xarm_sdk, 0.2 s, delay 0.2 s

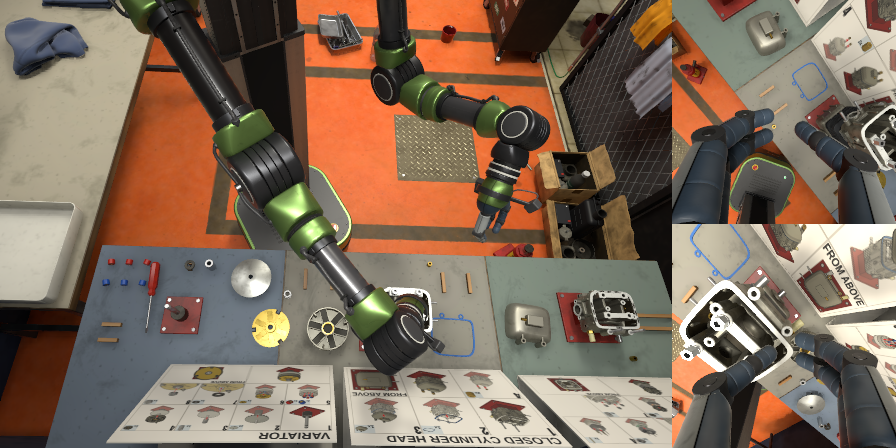R 702 -52 254, 0 0 -100, 42 -91 0, 18, tips 0 -16 144, 12 19 147, -12 19 147. L 626 230 313, 37 1 -93, 32 -94 12, 21, tips 0 20 146, 12 -18 146, -12 -18 146. Base. Camera 740 -253 1080, -34 23 -91, 48 88 4
right.set_servo_cartesian([701.7, -52.1, 253.9, -179.9, 0.2, 24.9])
right.set_gripper_position(122)
right.move_thumb(0.0, -15.9, 144.2)
right.move_index(11.5, 19.5, 146.7)
right.move_middle(-11.5, 19.0, 146.8)
left.set_servo_cartesian([626.0, 229.6, 312.5, 172.6, -20.4, 21.3])
left.set_gripper_position(141)
left.move_thumb(0.0, 19.8, 145.6)
left.move_index(11.5, -18.5, 146.3)
left.move_middle(-11.5, -18.0, 146.3)
base.move(0.0, 0.0, 0.0)

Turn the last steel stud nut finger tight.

right.set_servo_cartesian([696.3, -59.6, 253.2, -179.9, 0.4, 25.1])
right.set_gripper_position(158)
right.move_thumb(0.0, -20.6, 145.3)
right.move_index(11.5, 20.0, 147.1)
right.move_middle(-11.5, 19.4, 146.9)
left.set_servo_cartesian([626.1, 229.5, 312.7, 172.6, -20.3, 21.3])
left.move_thumb(0.0, 19.2, 144.9)
left.move_middle(-11.5, -18.1, 146.9)
